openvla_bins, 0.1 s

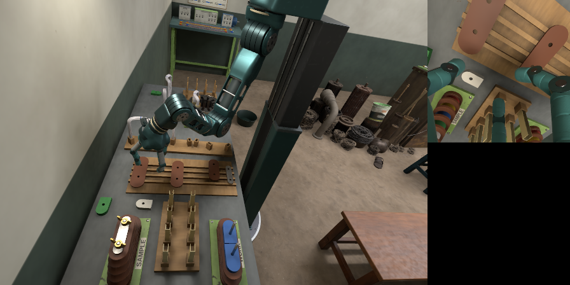R -207 71 752, -15 76 63, 99 6 16, 65, tips 0 -58 153, 28 16 153, -28 16 153. Base. Camera 699, 16 -75 -64

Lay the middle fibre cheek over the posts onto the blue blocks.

114 127 142 129 128 128 113 128 128 128 128 128 128 128 128 128 128 128 128
